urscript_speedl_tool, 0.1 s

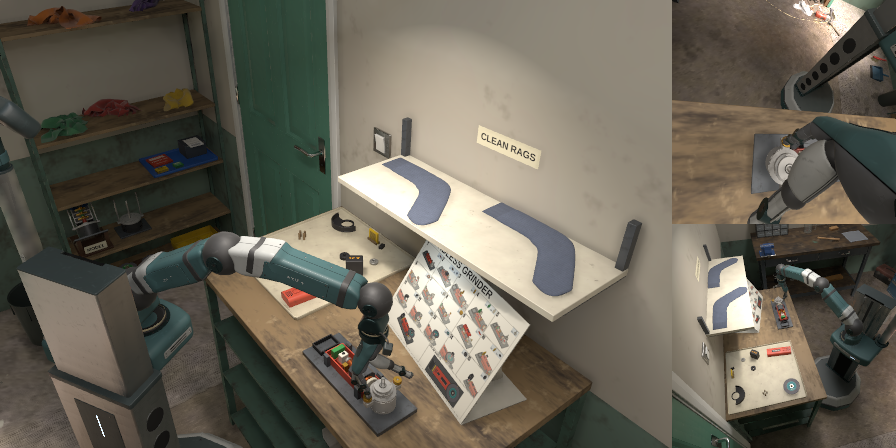R 92 1014 908, 59 81 -5, -80 59 8, 96, tips 15 -12 123, 21 102 125, 4 106 125. Base. Camera 1139, -1 54 84, 100 2 0

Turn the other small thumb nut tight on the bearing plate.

speedl(in_tool([-0.012, -0.019, -0.034, 0.00, -0.21, -0.28]), a=5)
rq_move(0)
set_thumb([0.000, 0.000, 0.000])
set_index([0.000, 0.000, 0.000])
set_middle([0.000, 0.000, 0.000])
set_base([0.000, 0.000, 0.00])
